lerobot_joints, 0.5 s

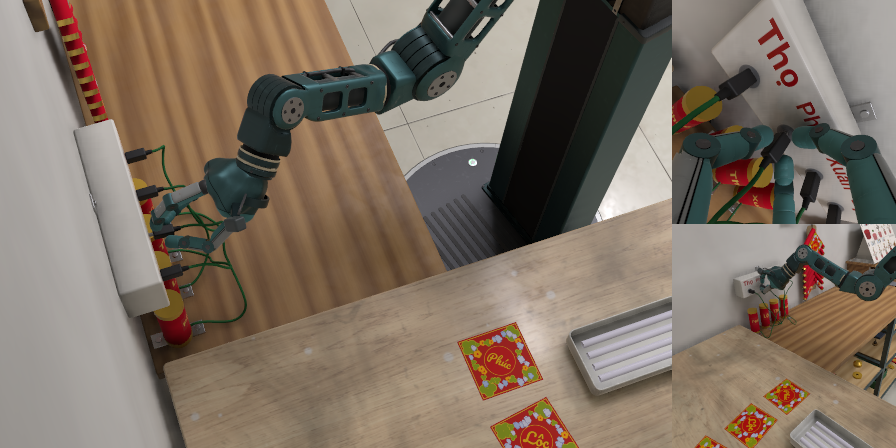R joints 1 29 87 26 -72 55, 726 7 227, 87 -21 -45, 2 -89 45, 22, tips 0 -20 152, 15 9 151, -18 10 152. Torso joints 745. Base. Camera 886 696 1479, -26 -40 -88, -84 54 0
{"j1.pos": 1.0, "j2.pos": 29.0, "j3.pos": 87.3, "j4.pos": 26.4, "j5.pos": -72.4, "j6.pos": 54.8, "grip.pos": 15, "thumb_x.pos": 0.0, "thumb_y.pos": -20.1, "thumb_z.pos": 151.6, "index_x.pos": 15.0, "index_y.pos": 8.7, "index_z.pos": 151.3, "middle_x.pos": -18.0, "middle_y.pos": 10.4, "middle_z.pos": 152.4, "t1.pos": 744.7, "forward.pos": 0.0, "left.pos": 0.0, "turn_left.pos": 0.0}

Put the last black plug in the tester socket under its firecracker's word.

{"j1.pos": 0.5, "j2.pos": 22.7, "j3.pos": 89.1, "j4.pos": 27.5, "j5.pos": -60.5, "j6.pos": 47.2, "grip.pos": 17, "thumb_x.pos": 0.0, "thumb_y.pos": -20.5, "thumb_z.pos": 151.7, "index_x.pos": 17.7, "index_y.pos": 10.2, "index_z.pos": 152.3, "middle_x.pos": -18.7, "middle_y.pos": 10.9, "middle_z.pos": 152.4, "t1.pos": 744.7, "forward.pos": -0.1, "left.pos": 0.0, "turn_left.pos": 0.0}
